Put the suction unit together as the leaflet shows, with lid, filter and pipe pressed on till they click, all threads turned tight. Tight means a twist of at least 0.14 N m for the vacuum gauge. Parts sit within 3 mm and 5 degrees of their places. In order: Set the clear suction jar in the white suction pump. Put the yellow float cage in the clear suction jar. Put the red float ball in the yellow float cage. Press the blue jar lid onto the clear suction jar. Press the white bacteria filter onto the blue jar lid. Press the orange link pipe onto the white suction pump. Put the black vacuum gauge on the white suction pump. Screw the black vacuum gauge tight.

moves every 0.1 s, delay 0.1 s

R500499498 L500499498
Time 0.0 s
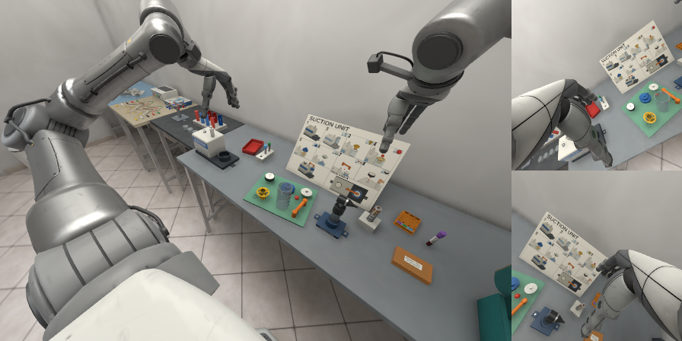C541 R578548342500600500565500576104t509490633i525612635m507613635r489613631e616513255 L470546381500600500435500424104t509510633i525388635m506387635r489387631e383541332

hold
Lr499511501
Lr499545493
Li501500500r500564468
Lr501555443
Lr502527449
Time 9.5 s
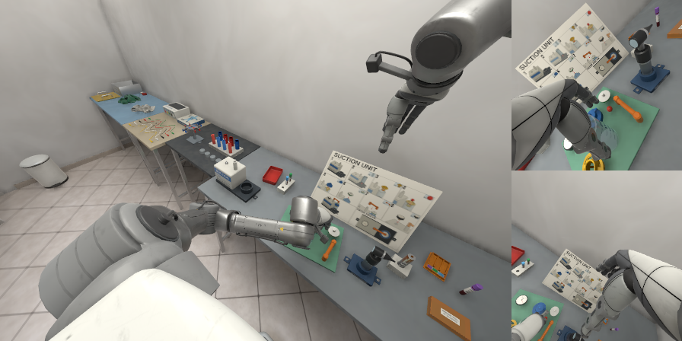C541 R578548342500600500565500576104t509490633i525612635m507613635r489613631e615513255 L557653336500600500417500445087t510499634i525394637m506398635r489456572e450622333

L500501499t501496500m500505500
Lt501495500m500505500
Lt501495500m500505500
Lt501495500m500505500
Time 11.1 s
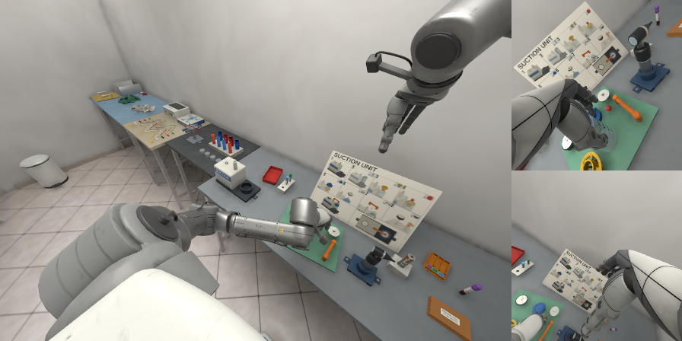C541 R578548342500600500565500576104t509490633i525612635m507613635r489613631e615513255 L558653337500600500417500445057t513481634i525393636m507423635r489456572e450623332

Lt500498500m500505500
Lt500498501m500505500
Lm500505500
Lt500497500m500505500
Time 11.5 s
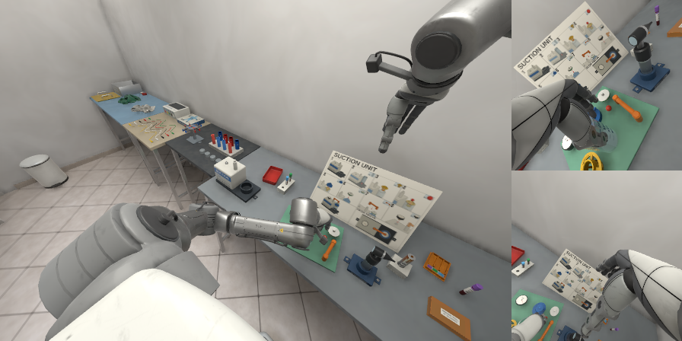C541 R578548342500600500565500576104t509490633i525612635m507613635r489613631e615513255 L558653337500600500417500445052t514479634i525393636m507429635r489456572e450623332

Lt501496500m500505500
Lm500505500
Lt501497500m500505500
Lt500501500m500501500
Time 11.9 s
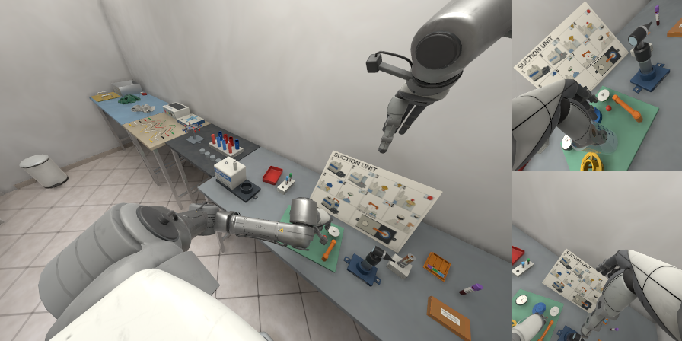C541 R578548342500600500565500576104t509490633i525612635m507613635r489613631e615513255 L558653337500600500417500445046t514476634i525393636m507434636r489456572e450623332

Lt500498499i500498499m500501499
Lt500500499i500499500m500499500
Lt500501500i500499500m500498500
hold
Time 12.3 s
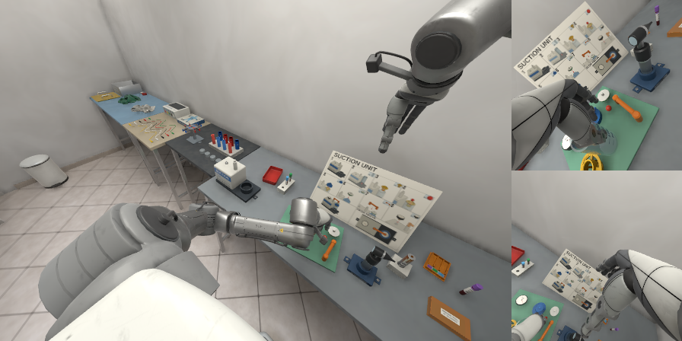C541 R578548342500600500565500576104t509490633i525612635m507613635r489613631e615513255 L558653337500600500417500445046t514475634i525393637m507434635r489456572e450623332

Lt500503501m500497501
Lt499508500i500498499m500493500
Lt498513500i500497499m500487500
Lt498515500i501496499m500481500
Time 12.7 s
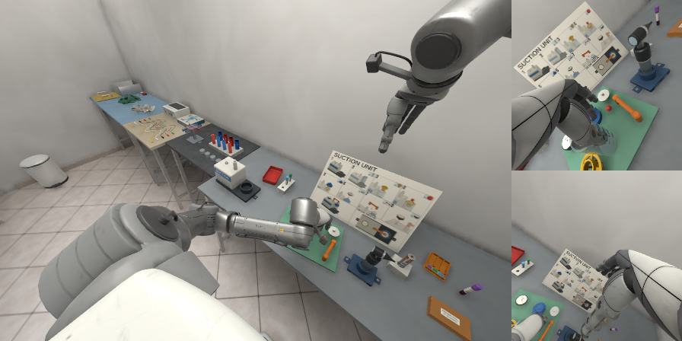C541 R578548342500600500565500576104t509490633i525612635m507613635r489613631e615513255 L558653337500600500417500445058t513483634i525391636m507427636r489456572e450623332

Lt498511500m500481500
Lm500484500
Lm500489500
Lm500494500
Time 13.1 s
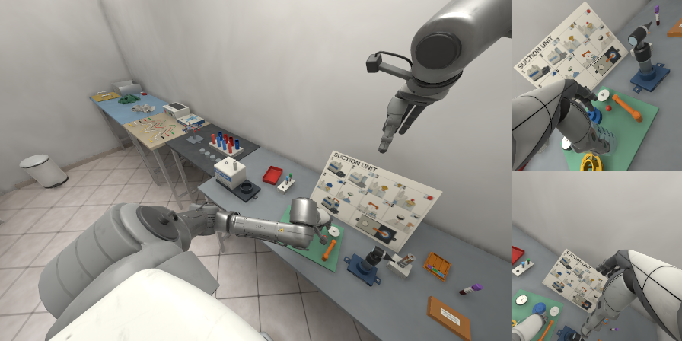C541 R578548342500600500565500576104t509490633i525612635m507613635r489613631e615513255 L558653337500600500417500445081t511494634i526388635m507406636r489456572e450623332

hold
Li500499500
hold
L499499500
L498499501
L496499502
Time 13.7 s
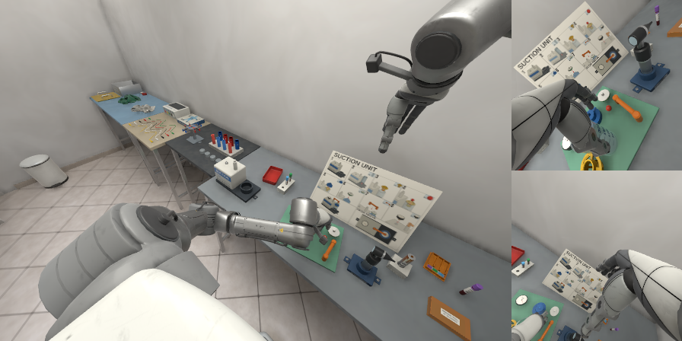C541 R578548342500600500565500576104t509490633i525612635m507613635r489613631e615513255 L557653337500600500417500445082t511494634i526389635m507403636r489456572e450622333

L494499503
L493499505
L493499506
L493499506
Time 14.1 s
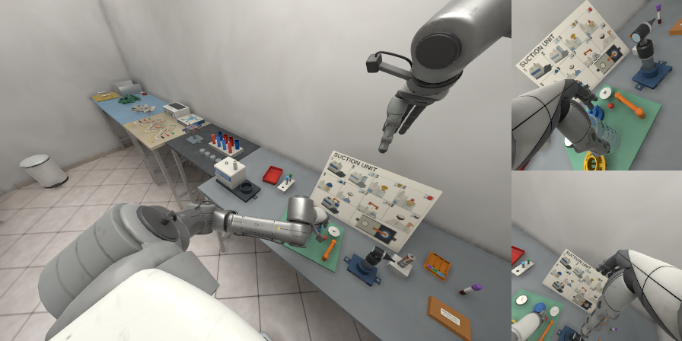C541 R578548342500600500565500576104t509490633i525612635m507613635r489613631e615513255 L555653339500600500417500445082t511494634i526389635m507403636r489456572e447621333

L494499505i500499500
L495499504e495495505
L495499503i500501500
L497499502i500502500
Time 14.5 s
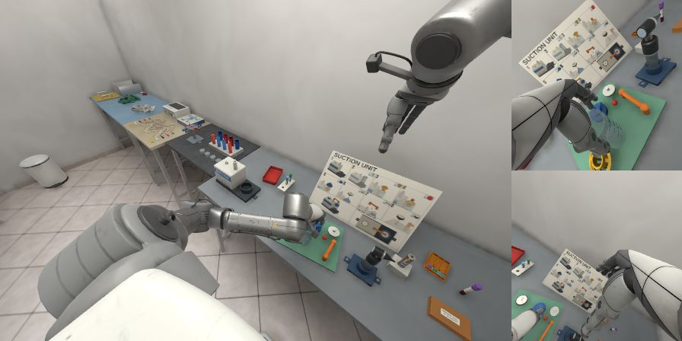C541 R578548342500600500565500576104t509490633i525612635m507613635r489613631e615513255 L552653342500600500417500445082t511494634i526388635m507403636r489456572e444620335

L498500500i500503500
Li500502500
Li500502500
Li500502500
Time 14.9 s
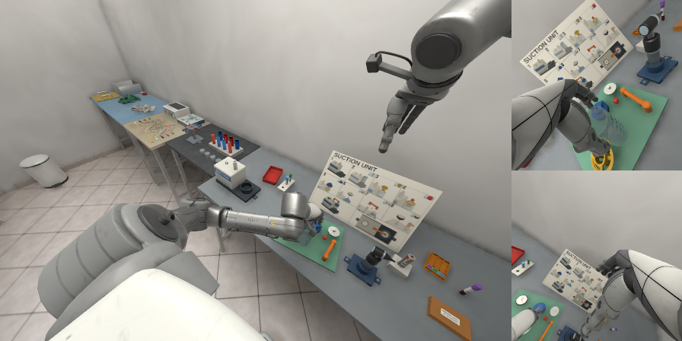C541 R578548342500600500565500576104t509490633i525612635m507613635r489613631e615513255 L551653343500600500417500445079t511494634i526394635m507403636r489456572e443620335

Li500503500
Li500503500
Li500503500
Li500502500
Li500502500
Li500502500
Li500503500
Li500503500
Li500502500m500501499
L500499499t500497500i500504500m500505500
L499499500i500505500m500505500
